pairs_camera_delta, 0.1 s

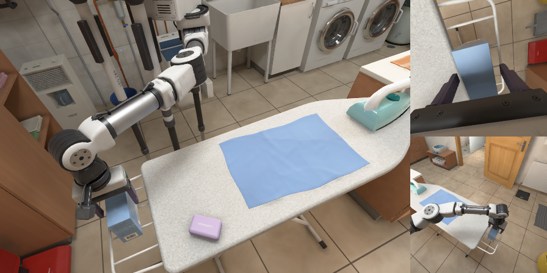R -230 183 566, 10 70 70, -92 33 -20, 82. Camera 1469, -9 -70 -71

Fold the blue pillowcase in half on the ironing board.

position x=+6 y=-35 z=-24 rotation rx=-0.1 ry=-0.7 rz=-0.7 grip=-3
